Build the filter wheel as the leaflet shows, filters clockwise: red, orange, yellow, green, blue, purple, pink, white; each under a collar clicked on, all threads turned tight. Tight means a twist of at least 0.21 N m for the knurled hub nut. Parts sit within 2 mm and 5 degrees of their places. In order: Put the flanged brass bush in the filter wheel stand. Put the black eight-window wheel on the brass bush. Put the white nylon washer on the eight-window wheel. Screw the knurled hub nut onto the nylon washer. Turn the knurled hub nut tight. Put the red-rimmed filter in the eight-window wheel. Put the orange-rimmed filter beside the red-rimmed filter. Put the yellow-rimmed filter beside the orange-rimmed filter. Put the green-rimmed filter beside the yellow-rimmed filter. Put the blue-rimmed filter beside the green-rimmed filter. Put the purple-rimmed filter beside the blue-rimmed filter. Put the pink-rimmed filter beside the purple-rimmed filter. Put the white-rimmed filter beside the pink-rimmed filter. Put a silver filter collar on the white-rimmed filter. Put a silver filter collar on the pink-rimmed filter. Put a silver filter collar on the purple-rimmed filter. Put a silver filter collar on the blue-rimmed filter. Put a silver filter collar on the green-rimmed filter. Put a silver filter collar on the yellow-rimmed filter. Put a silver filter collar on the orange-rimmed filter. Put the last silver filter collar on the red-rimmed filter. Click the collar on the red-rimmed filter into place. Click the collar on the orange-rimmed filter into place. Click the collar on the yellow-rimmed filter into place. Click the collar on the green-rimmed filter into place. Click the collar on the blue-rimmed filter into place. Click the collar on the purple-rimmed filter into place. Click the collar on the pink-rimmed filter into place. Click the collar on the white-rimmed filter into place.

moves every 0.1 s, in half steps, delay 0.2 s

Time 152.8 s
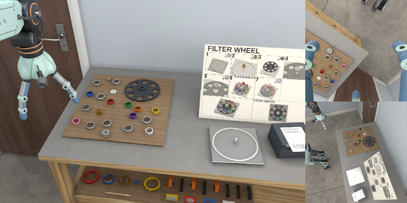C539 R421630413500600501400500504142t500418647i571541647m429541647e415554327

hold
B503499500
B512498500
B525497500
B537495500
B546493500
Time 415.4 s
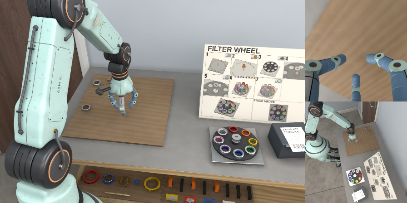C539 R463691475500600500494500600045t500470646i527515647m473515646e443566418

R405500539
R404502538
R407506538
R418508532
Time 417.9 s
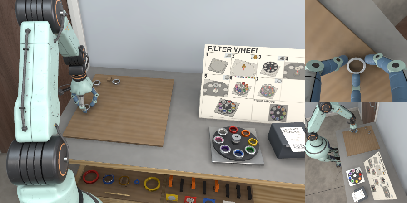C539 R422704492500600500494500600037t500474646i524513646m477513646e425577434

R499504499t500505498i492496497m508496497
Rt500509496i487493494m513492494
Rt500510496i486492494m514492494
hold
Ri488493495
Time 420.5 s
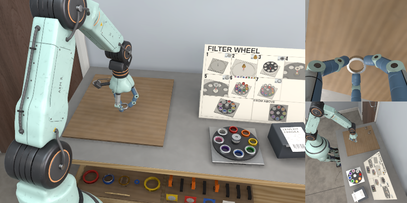C539 R469691477499600500532500595033t500477646i522512646m479512646e444567419

R602500468500524497500
R602500468500522497500
R600500467499522499500
R602500468499524499500
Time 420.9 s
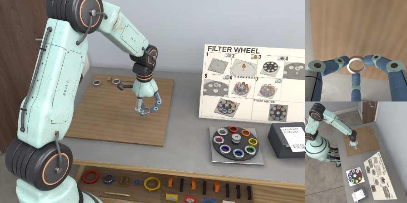C539 R491691469499600500548500588033t500477646i522512646m478512646e454569418

R602500468500524500500
R602500468501522499500
R603500467500522497500
R602500468499524499500
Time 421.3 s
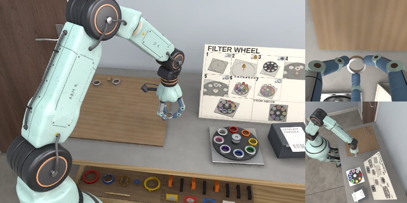C539 R513691462499600500563501578033t500477646i522512646m478512646e465572416

R602502468499524499500
R602502468499522499500
R602500468500522497500
R602500468501522499500
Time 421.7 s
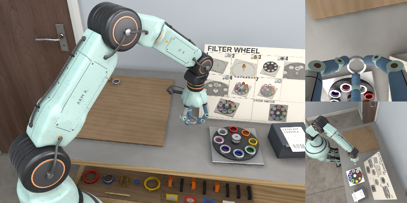C539 R536691455499600500576501566033t500477646i522512646m478512646e477579414

R602500468500524500500
R603502467499524499500
R603502467500522497500
R599500468500522497500
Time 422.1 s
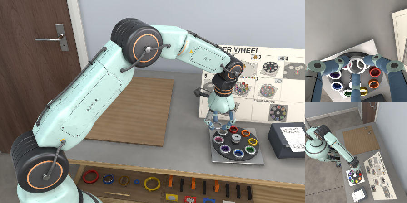C539 R558691447499600500586501551033t500477646i522512646m478512646e490588411

R587500473500524497500
R573502479501524499500
R554500482500522500500
R536500489499520499500
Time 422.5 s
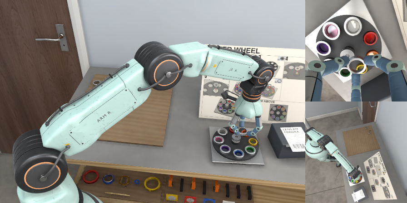C539 R579691440500600500593500536033t500477646i522512646m478512646e502603407

R517500495500514497500
hold
hold
hold
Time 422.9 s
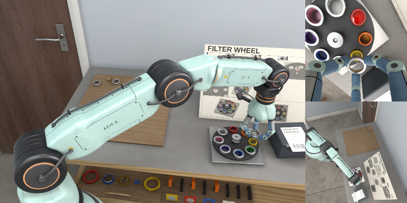C539 R587691437500600500598500522033t500477646i522512646m478512646e508613405

R500512503
R499526501
R499538501
R500540500
